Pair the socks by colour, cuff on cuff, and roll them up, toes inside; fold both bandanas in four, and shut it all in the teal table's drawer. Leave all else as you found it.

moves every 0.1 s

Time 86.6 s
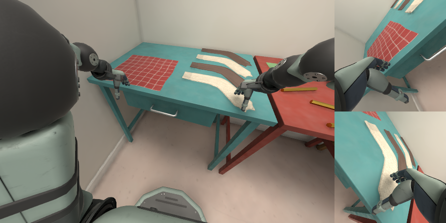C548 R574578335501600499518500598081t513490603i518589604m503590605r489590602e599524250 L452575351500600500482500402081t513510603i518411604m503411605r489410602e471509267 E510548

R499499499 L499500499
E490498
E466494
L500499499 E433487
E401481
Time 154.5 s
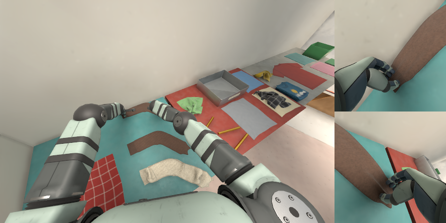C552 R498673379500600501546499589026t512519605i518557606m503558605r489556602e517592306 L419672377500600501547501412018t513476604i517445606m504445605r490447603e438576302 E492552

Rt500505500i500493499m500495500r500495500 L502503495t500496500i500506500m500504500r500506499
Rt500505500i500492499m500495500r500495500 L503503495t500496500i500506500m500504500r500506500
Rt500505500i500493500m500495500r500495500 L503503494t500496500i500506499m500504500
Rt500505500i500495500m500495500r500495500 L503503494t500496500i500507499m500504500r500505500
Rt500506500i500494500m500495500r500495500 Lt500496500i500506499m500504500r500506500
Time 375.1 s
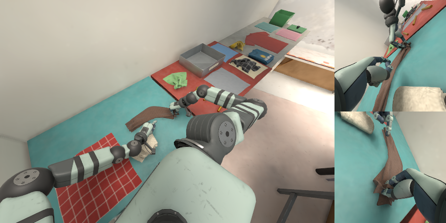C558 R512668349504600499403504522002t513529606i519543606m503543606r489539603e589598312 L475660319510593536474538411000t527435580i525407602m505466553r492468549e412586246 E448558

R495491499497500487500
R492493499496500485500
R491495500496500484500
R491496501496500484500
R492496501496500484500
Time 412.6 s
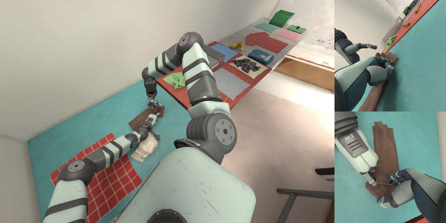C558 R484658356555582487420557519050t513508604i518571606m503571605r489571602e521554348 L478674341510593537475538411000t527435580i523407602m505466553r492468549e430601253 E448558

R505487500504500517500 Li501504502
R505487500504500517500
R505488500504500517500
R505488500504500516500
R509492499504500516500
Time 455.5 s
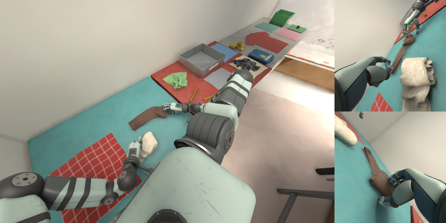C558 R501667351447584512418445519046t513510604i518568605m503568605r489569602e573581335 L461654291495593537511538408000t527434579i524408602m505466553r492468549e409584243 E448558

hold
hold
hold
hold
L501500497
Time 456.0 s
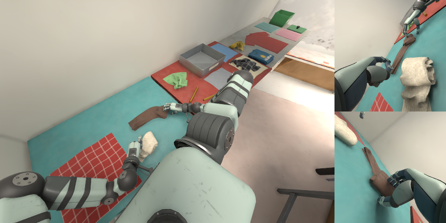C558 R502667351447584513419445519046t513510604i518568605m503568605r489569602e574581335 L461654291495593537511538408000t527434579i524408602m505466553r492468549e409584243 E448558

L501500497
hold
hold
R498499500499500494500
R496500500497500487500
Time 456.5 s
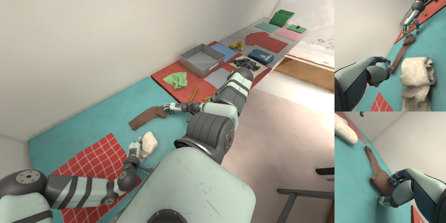C558 R501667351450586512417448520046t513510604i518568605m503568605r489569602e573579336 L461654291495593537511538408000t527434579i524408602m505466553r492468549e410583245 E448558

R495501500496500485500
R495502500496500485500
R496502500497500485500
R497501500497500486500
R498500500498500492500
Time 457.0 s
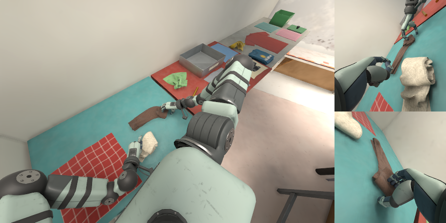C558 R500669352477597505405476522046t513510604i518568605m503568605r489569602e567568340 L462654291495593537511538408000t527434579i524408602m505466553r492468549e411583245 E448558

hold
R500499498500500499500
hold
R500499499m500500501
Rt500503500i500498500m500499500r500498500
R500501499501500502500t500506500i500495500m500495500r500495500
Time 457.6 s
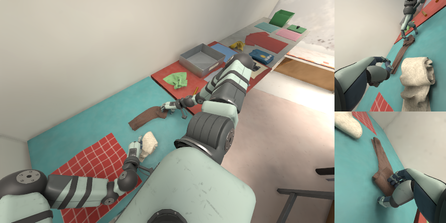C558 R500669352478597505405478522046t513510604i518568605m503568605r489569602e567567340 L462654291495593537511538408000t527434579i524408602m505466553r492468549e411583245 E448558

R499501499501500504500
R499501499501500505500t500505500i500495500m500495500r500495500
R498500500501500505500t500504500i500495500m500495500r500495500
R498500500501500505500t500504500i500495500m500496500r500495500
R498500499502500505500t500504500i500495500m500496500r500496500
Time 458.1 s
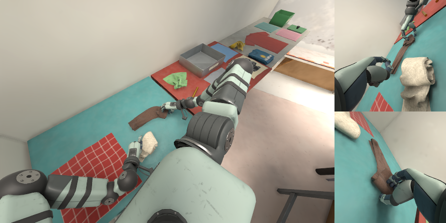C558 R498669352470595507407469522031t513517604i518561605m503561605r490561602e569572339 L462654291495593537511538408000t527434579i524408602m505466553r492468549e410583245 E448558

R498500499502500506500t500504500i500495500m500496500r500496500
R498500499502500507500t500504500i500495500m500496500r500496500
R499500499502500508500t500504500i500495500m500496500r500496500
R499500499502500510500t500504500i500495500m500496501r500496500
R499501499503500512500t500504500i500495500m500496501r500496500
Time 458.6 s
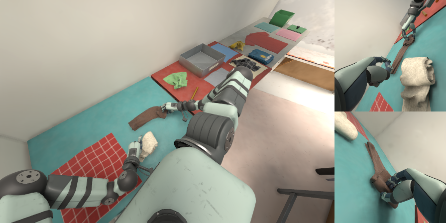C558 R497669353458590510412457521021t513522604i518555605m503555605r490556602e573580336 L462654291495593537511538408000t527434579i524408602m505466553r492468549e410583245 E448558

R499501499503500513500t500504500i500495500m500496500r500496500
R500501498503500510500t500504500i500494500m500495500r500496500
R500501499502500506500t500504500i500494500m500495500r500496500
R499500499t500504500i500494500m500495500r500496500
Rt500504500i500493499m500494500r500496500
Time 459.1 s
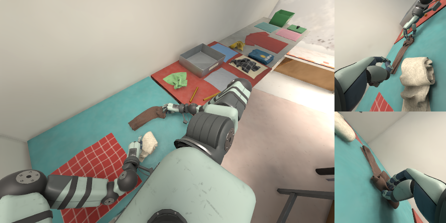C558 R496669353443581514421441518009t513527605i518548606m503549606r490549602e576588332 L461654291495593538511538408000t527434579i524408602m505466553r492468549e410583245 E448558

Rt500505500i500492499m500494500r500496500
Rt500506500i500492498m500494500r500495500
Rt500502499i500492498m500493499r500495500
Ri499496499m500492499r500495500
Rt500510497i499494498m501495497r500494500
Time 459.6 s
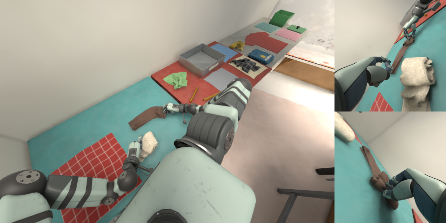C558 R496669353443581514421441518005t513526605i519544606m503544607r489543602e576588332 L461654291495593538511538408000t527434579i524408602m505466553r492468549e410583245 E448558

Rt501516496i498492497m501495497
Rt502520494i499490496m501495496
hold
hold
R500497499499499498500
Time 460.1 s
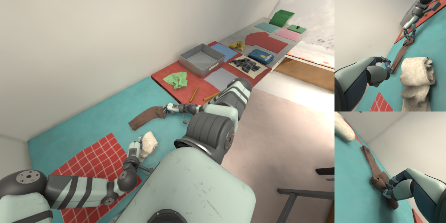C558 R496669353443581514421441518004t513528605i519544606m503544607r489539603e576588332 L461654291495593537511538408000t527434579i524408602m505466553r492468549e410583245 E448558

R500494499498497494500
R500492499498496492500
R500492499499497492500
R501491498499497492500
R501491498498497492500
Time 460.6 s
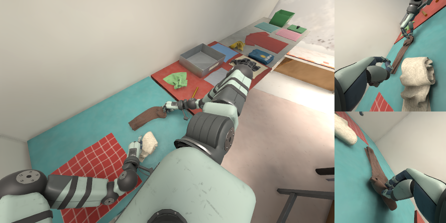C558 R497666352455589507412455515003t513528605i519544606m503544606r489539602e571577337 L461654291495593537511538408000t527434579i524408602m505466553r492468549e410583245 E448558

R498492499498496490500
R494492499499496488500
R493492499500496486500
R493492499500496486500
R493493498499496487500
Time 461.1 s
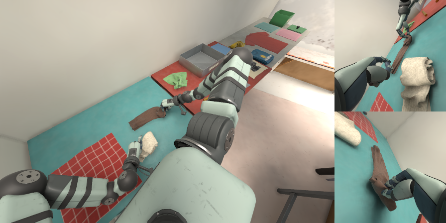C558 R495663352475597503404475509003t513528605i519543606m503544606r489539602e564563341 L462654291495593537511538408000t527434579i524408602m505466553r492468549e411583245 E448558

R493493498499496487500
R493493498499495486500
R493493498499495486500
R493493498499496486500
R493493498499496486500
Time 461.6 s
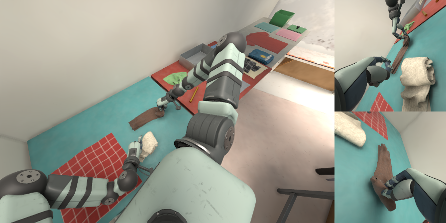C558 R492660352500600500400500501003t513528605i519543606m503544606r489538602e553552344 L462654291495593537511538408000t527434579i524408602m505466553r492468549e411583245 E448558

R492495498500496486500
R491497498501496486500
R491498497501496487500
R491498497501495487500
R491498497501495486500
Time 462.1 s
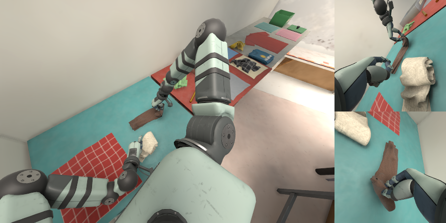C558 R488658351529596503405529492003t513528605i519543606m503544606r489538602e534544345 L462654291495593537511538408000t527434579i524408602m505466553r492468549e411583245 E448558

R490498497502496486500
R490498497502496487500t501518494
R491499496501495487500
R492499496501495487500
R492499497502496487500
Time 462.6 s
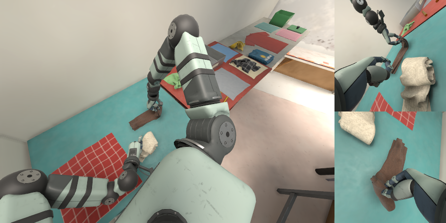C558 R485658351550586508415550486003t513528605i519543606m503544606r489538602e512541342 L462654291495593537511538408000t527434579i524408602m505466553r492468549e411583245 E448558

R494498497501498491500
hold
R501499499
hold
hold
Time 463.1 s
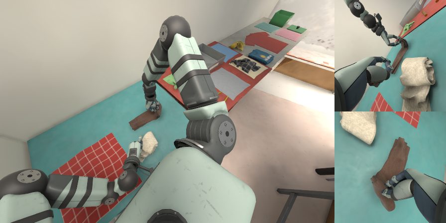C558 R483658350556582510419557484003t513528605i519543606m503544606r489538602e506541340 L462654291495593537511538408000t527434579i524408602m505466553r492468549e411583245 E448558

hold
hold
hold
hold
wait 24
R496500498502497495500
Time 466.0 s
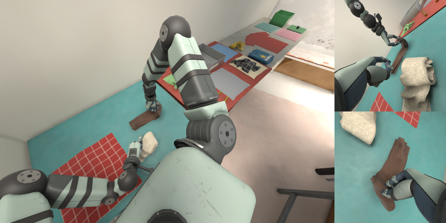C558 R483658351556582510419557484003t513528605i519543606m503544606r489538602e506541340 L462654291495593537511538408000t527434579i524408602m505466553r492468549e411583245 E448558

R491501497503494491500
R488501496503494490500
R489500496503495490500
R491501496504494490500
R491501496504494490500
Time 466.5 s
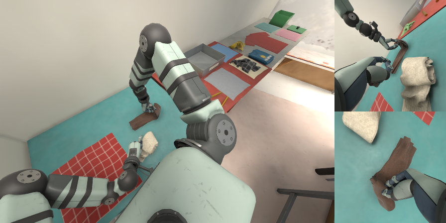C558 R479658350567571520431570480002t513529605i519543606m503544606r489538602e491543333 L462654291495593537511538408000t527434579i524408602m505466553r492468549e412583245 E448558

R491501496503494490500
R490501496503494491500
R490503497503494493500
R491505497502495495500
R491505497502495497500
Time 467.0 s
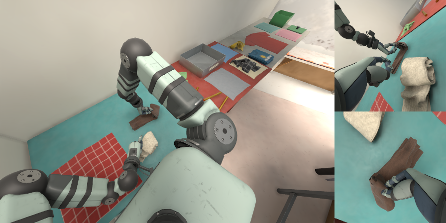C558 R474659350575558532447582477002t513529605i519543606m503544606r489538602e479549325 L462654291495593537511538408000t527434579i524408602m505466553r492468549e412583245 E448558

R491505497502495497500
R491505496502495497500
R491506496501495497500
R494506497500496499500
R499506498500497501500
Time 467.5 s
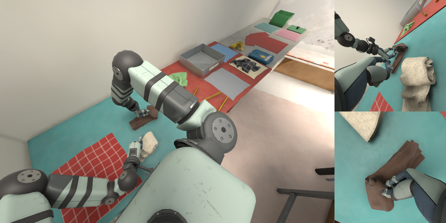C558 R469662349575553540453585475002t513529605i519543606m503544606r489538602e473554321 L462654291495593538511538408000t527434579i524408602m505466553r492468549e412583245 E448558

R500507499499497502500
R501507499499497502500
hold
R500500500
hold
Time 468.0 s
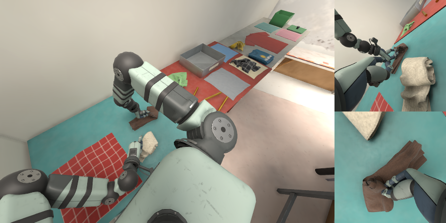C558 R468665349572556542452583472002t513529605i519543606m503544606r489538602e473555321 L462654291495593538511538408000t527434579i524408602m505466553r492468549e411583245 E448558

hold
hold
hold
R500500497500495500500
R500501496500490500500
R500501495500488500500e499499498
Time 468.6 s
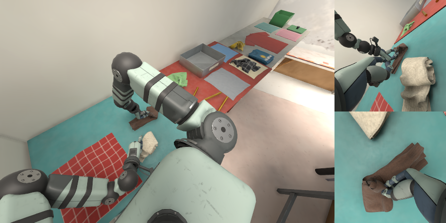C558 R468666348568556547454583469002t513529605i519543606m503544606r489538602e472555320 L462654291495593537511538408000t527434579i524408602m505466553r492468549e411583245 E448558

R500500495500488500500e499499498
R500500496500488500500e497500496
R500501496500489500500e496499494
R500500497499493500500
hold
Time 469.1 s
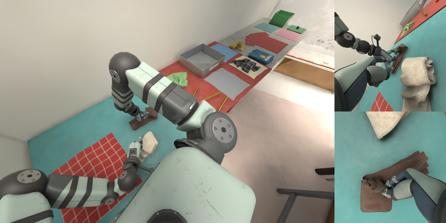C558 R467666347558556559461583459002t513529605i519543606m503544606r489538602e471553318 L462654291495593538511538408000t527434579i524408602m505466553r492468549e411583245 E448558

hold
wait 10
R500498498t501517494
R499496498t500511496i499497498m500500498r499505501
R498495498t500500499i499507500m500508500r500509500
R498495497t499494499i499513499m500513499r500517500
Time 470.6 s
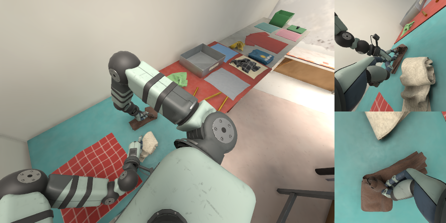C558 R467665347558556559461583459004t513530605i518546606m503546606r489542603e471553318 L462654291495593538511538408000t527434579i524408602m505466553r492468549e412583245 E448558

R496494495499501502500t499492499i499512499m500512499r500512500
R494493494498502503500t500492500i499510499m500507500r501508500
R493493493498502503500t500496500i500504500r500505500
R494492493497503504500i500500501
R496489496495504506500
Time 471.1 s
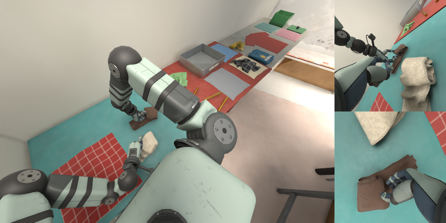C558 R464663344557560556457580458024t513522604i517558605m503557605r490555602e473549318 L462654291495593538511538408000t527434579i524408602m505466553r492468549e412583245 E448558

R499487499493505509500i500499500
R500486500491505510500t500501500
R500485500491505510500
R501486500492505510500
R501487500493505509500
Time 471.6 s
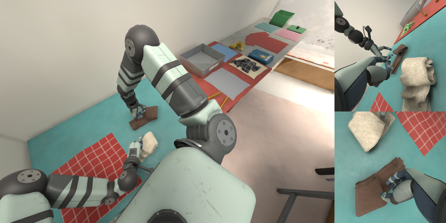C558 R463656343549578539438563452022t513522604i518557605m503557605r489557602e486540327 L462654291495593538511538408000t527434579i524408602m505466553r492468549e411583245 E448558

R500491500495503506500
hold
hold
hold
hold
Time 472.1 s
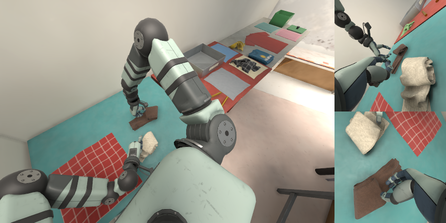C558 R462654343546582534434557451022t513522604i518557605m503557605r489557602e490539330 L462654291495593537511538408000t527434579i524408602m505466553r492468549e411583245 E448558

R507497503497505505500t500496500i500504500m500503500r500504500
R513495507494510511500t500492500i500507500m500507500r500507500
R516494509493511514500t500489500i500510500m500510500r500510500
R516495509493510514500t500489500i500511500m500511500r500511500
R515495508493511514500
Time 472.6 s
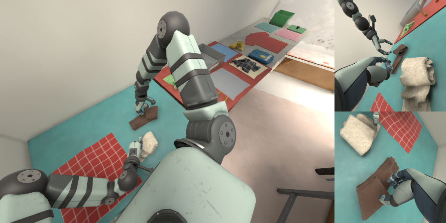C558 R467652345535591521420541457038t513514604i518565605m503565606r489565602e507538338 L462654291495593537511538408000t527434579i524408602m505466553r492468549e411583245 E448558

R514495508493511513500
R515494508493511513500
R516495507494511514500
R515499506495510514500
R513504504497509513500
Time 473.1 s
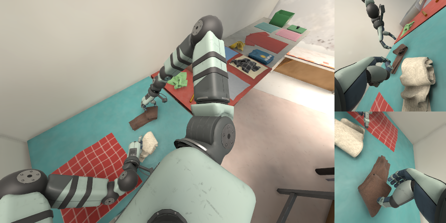C558 R475651350510599503404511474050t512509604i518571605m503570605r489571602e533543345 L462654291495593537511538408000t527434579i524408602m505466553r492468549e411583245 E448558

R512506503498509512500
R512505503498509512500e539522501
R513505502498509513500e539525499
R513506502499509513500
R513506502499509513500
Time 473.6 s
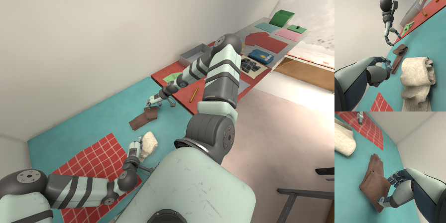C558 R480654352486599500401486491050t512509604i518571605m503570605r489571602e553555345 L462654291495593538511538408000t527434579i524408602m505466553r492468549e411583245 E448558

R512506502498508513500 L501500497
R508507500499505511500
R505509499500501510500
R503510499500500510500
R503509499500500510500
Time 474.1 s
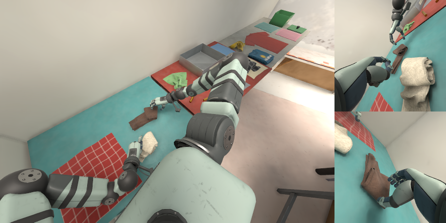C558 R483659352465594499406465499050t512509604i518571605m503571605r489571602e565569341 L462654291495593538511538408000t527434579i524408602m505466553r492468549e411583245 E448558

R504509499500500509500
R504509499500500509500e526542478
R504509499500500509500e520540478
R502508499500500510500
R502509498500500510500
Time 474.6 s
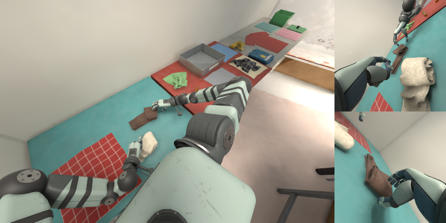C558 R483663353450587499413450499050t512509604i518571605m503571605r489571602e576589332 L462654291495593537511538408000t527434579i524408602m505466553r492468549e411583245 E448558

R502509498500500508500
R502505498500500505500
hold
hold
hold
hold
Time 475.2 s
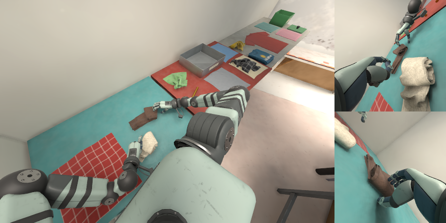C558 R484666352442581499419442499050t512509604i518571605m503571605r489571602e577596328 L462654291495593538511538408000t527434579i524408602m505466553r492468549e411583245 E448558

R498500499500500493500
R496501499500500487500
R495501499500500484500
R495501499500500484500
R496501499500500484500
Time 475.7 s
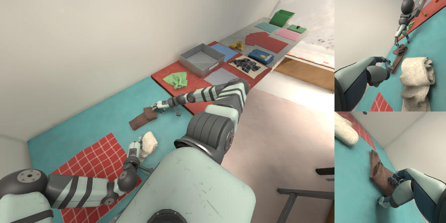C558 R483668352461592499408461499050t513509604i518571605m503571605r489571602e574589333 L462654291495593538511538408000t527434579i524408602m505466553r492468549e411583245 E448558

R497501499500500485500
R498500499500500491500
hold
hold
hold
hold
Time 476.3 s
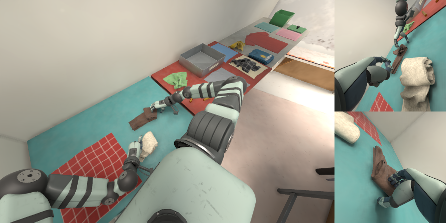C558 R482669352474597499403474498050t513509604i518571605m503570605r489571602e572589335 L462654291495593538511538408000t527434579i524408602m505466553r492468549e411583245 E448558

R500499498501500501500t500502500i500499500m500499500r500499500e502505497
R499499498501501502500t500506500i500495500m500495500r500496500e503506496
R499500498501501503500r500495500e502505497
R498499499501500504500t500505500i500495500m500495500r500495500
R498499499500500505500t500504500i500495500m500494500r500495500
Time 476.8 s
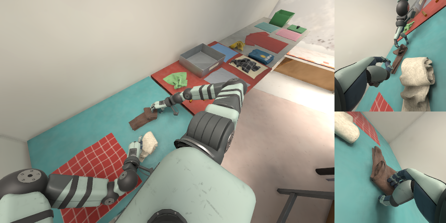C558 R481669352470595500405470499040t513514604i518566605m503566606r489567602e573591333 L462654291495593538511538408000t527434579i524408602m505466553r492468549e411583245 E448558

R498500499500500505500t500504500i500495500m500494500r500495500
R498500499500500506500i500495500m500494500r500494500
R498499498500500507500t500504500i500495500m500494500r500494500
R499499498500500508500t500504500i500495500m500494500r500494500
R499500499500500509500t500504500i500495500m500494500r500494500
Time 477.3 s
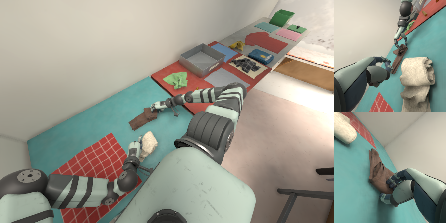C558 R480669352459591500409459499027t513519604i518559605m503557606r489558602e574595331 L462654291495593538511538408000t527434579i524408602m505466553r492468549e411583245 E448558

R499501499500500512500t500504500i500495500m500494500r500494500
R499501499500500513500t500504500i500495500m500494500r500494500
R500500498500500508500t500504500i500495500m500494499r500494500
Rt500504500i500495500m500494499r500494500
Rt500504500i500494500m500494500r500494500
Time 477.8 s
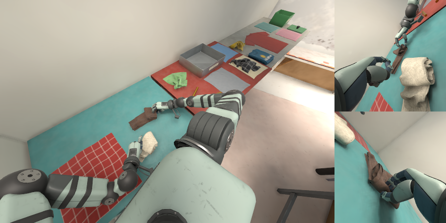C558 R478669352445583499417445499014t513524604i518553606m503549605r489549603e575601327 L462654291495593538511538408000t527434579i524408602m505466553r492468549e411583245 E448558

Rt500505500i500494500m500495500r500494500
Rt500505500i500493500m500495500r500494499
Rt500506499i500492499m500493499r500494499
Rt500507499i500491498r500494500
Rt500504500i500491498m501493499
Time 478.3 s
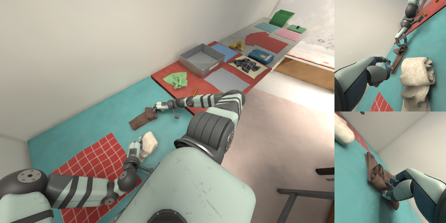C558 R478669352445583499417445499007t513526605i518547606m502544607r489541602e575601327 L462654291495593538511538408000t527434579i524408602m505466553r492468549e411583245 E448558

Rt500505499i500496499m501497499
Rt501511497i499493498m501495498
Rt501518495i499490497m501493497
Rt502520494i499489496m501492496
Rr501499499
hold
hold
Rt501520494m500492496
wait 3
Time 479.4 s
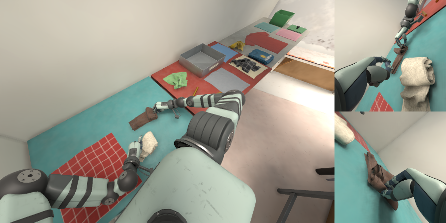C558 R478669352445583499417445499004t513526606i519543606m503542607r490539602e575601327 L462654291495593538511538408000t527434579i524408602m505466553r492468549e411583245 E448558

R500496499501498497500
R500492499501497495500
R499490500500497494500
R499490499500497493500
R500489499501496493500
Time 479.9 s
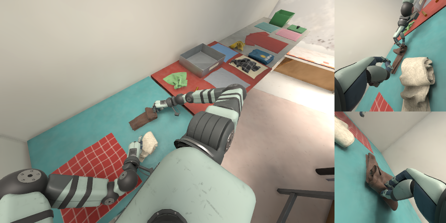C558 R479666352451587498413451496004t513526606i519543606m503542607r490539602e574594331 L462654291495593537511538408000t527434579i524408602m505466553r492468549e411583245 E448558

R500489499501496493500
R497490498501496491500
R494492496502495488500
R493492496502495487500i498490496e493507503
R493493496502496488500e494529494
